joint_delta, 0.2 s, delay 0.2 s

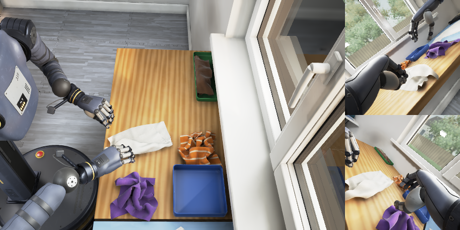R joints 40 76 -58 137 33 -26 43, 452 -156 884, 37 32 -87, 66 56 50, 43, tips 15 18 124, 21 76 125, 4 76 125, -13 77 122, -28 78 109. L joints -5 30 -49 144 -27 -51 40, 377 22 835, 57 -29 -77, -68 35 -64, 0, tips 14 -45 123, 23 -52 126, 3 -50 125, -12 -51 122, -27 -53 109. Torso joints 591. Base. Camera 577 -668 1846, 4 59 -80, 100 0 5

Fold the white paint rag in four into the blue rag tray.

R500499500500500499500501t500500500i500500500m500500500r500500500l500500500 L480481497487458509507510t499511501i501492501m499492501r500494500l500494500
